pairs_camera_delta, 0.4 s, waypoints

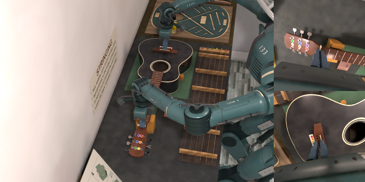R 142 -225 2094, 0 73 68, -23 66 -71, 8. L 24 134 1728, 3 73 68, 23 -67 71, 4. Base. Camera 2086, -2 -73 -69

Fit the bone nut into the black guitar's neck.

R: position x=+0 y=+0 z=+0 rotation rx=+0.0 ry=-0.1 rz=+0.1 grip=+1 | L: position x=+0 y=+0 z=+0 grip=+15 | base forward=+0 left=+0 turn_left=+0.0
